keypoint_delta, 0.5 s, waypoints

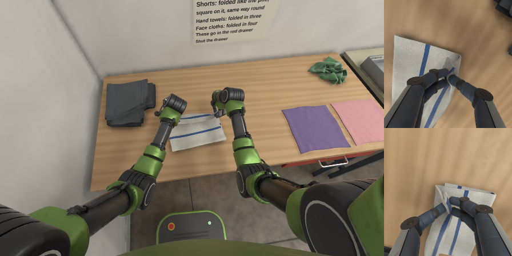R 132 813 561, -1 100 5, 48 5 -88, 3, tips 0 -10 143, 12 10 145, -12 10 145. L -98 812 519, 0 100 5, -43 -4 90, 0, tips 0 9 145, 12 -7 146, -12 -7 146. Base. Head -5 60. Camera 1705, 0 87 50, 100 0 0

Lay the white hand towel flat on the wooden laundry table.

R504520470507502481502499489t500518490i500485493m500484493 L507520470502502486502499486t500476486i500519490m500519491 B500500500 E501500
